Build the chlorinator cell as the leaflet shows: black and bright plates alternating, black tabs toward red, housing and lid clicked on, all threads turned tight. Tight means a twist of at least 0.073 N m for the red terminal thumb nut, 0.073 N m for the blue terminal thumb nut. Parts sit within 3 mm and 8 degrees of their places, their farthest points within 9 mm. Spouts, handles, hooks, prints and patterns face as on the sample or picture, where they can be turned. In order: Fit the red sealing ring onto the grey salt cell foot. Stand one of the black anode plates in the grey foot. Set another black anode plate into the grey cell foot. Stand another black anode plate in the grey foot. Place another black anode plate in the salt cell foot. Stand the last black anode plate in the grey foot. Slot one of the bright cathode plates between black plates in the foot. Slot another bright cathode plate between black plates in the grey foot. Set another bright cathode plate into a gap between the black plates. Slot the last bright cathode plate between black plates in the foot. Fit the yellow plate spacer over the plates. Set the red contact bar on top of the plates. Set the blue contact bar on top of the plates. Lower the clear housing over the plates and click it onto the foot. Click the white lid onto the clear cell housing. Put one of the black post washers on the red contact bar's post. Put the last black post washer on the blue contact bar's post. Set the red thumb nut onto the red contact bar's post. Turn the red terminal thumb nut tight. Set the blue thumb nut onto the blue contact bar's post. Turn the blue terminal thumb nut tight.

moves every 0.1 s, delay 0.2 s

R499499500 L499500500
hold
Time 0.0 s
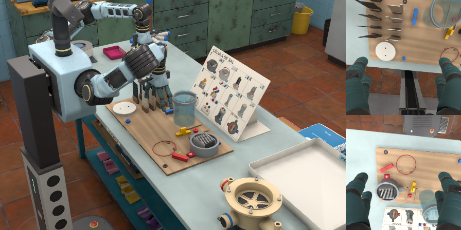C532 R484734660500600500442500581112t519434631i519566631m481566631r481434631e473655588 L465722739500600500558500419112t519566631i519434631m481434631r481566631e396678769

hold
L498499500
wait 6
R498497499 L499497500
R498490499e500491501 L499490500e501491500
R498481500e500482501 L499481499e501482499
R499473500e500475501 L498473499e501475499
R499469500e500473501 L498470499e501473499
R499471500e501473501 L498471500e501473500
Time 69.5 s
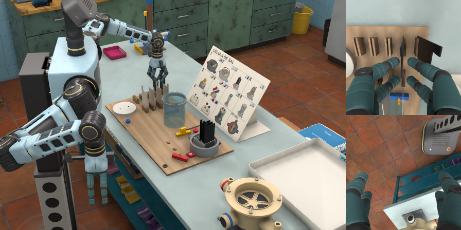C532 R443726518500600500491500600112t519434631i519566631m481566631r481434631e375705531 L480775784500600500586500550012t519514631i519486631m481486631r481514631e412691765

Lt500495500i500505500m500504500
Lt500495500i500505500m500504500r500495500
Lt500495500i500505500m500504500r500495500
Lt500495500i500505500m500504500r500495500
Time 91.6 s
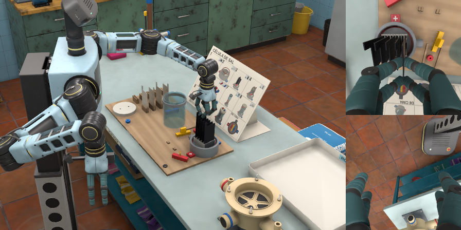C532 R443727517500600500491500600112t519434631i519566631m481566631r481434631e375704531 L535761676500600500440500580000t519506630i519495631m481495630r481505630e474695721

hold
L499500501
hold
hold
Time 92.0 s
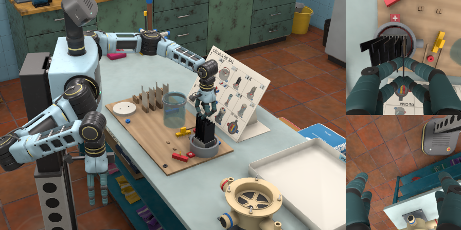C532 R443727517500600500491500600112t519434631i519566631m481566631r481434631e375704531 L535762676500600500440500580000t519506630i519495631m481495630r481505630e474696721

Lt500490496i500518490m500516491r500484491
Lt500499500i500499500m500499500r500499500
Lt500502500i500498500m500498500r500502500
Lt500504500i500496500m500496500r500504500
Lt500509500i500491500m500492500r500509500
Lt500510500i500491499m500492500r500509500
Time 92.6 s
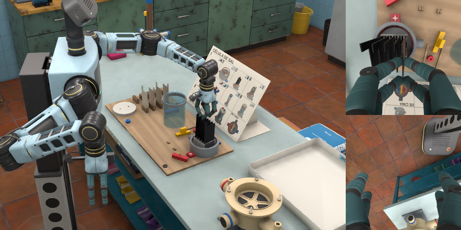C532 R443727517500600500491500600112t519434631i519566631m481566631r481434631e375704531 L535762676500600500440500580000t519508630i519491631m481492631r481507631e474696721

Lt500507500i500492500m500493500
Lt500502500
L499495501i500499500
L499487501r500501500
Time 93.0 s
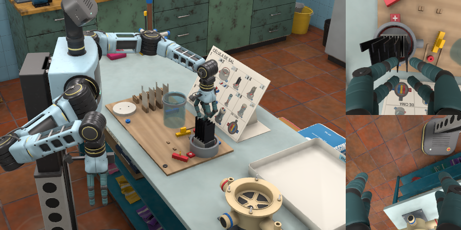C532 R443727517500600500491500600112t519434631i519566631m481566631r481434631e375704531 L535762676500600500440500580018t519518631i519483631m481485631r481515631e474696721

L496479505500502500500
L492474514500507500500
L486477527500515500500
L479487543500524500500
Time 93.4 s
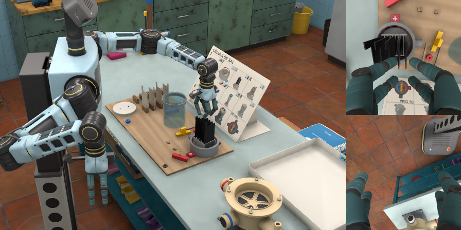C532 R443727517500600500491500600112t519434631i519566631m481566631r481434631e375704531 L535758676500600500441500581018t519517631i519483631m481484631r481517631e474695721

L473496555500530500500
L469503562500534500500
L467505564500536500500e461496550
L467506565500536501500
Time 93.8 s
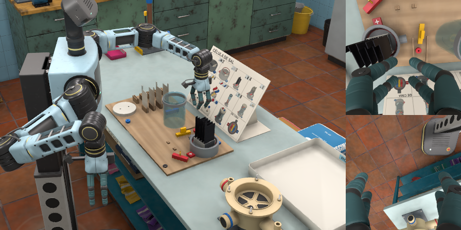C532 R443727517500600500491500600112t519434631i519566631m481566631r481434631e375704531 L529754689500600500463500593018t519517631i519483631m481484631r481517631e468692733

L467506565500537501500
L467507565500537501500
L467507565501536501500
L467507564501536500500
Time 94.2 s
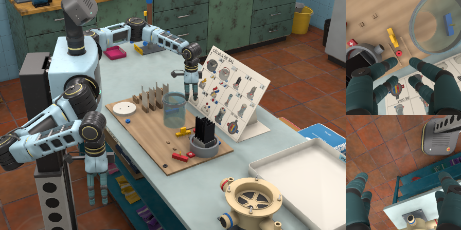C532 R443727518500600500491500600112t519434631i519566631m481566631r481434631e375704531 L519756709500600500502500600018t519517631i519483631m481484631r481517631e456691748

L468506564500536500500
L468506564500537500500
L467507564500537501500
L467508563501537501500
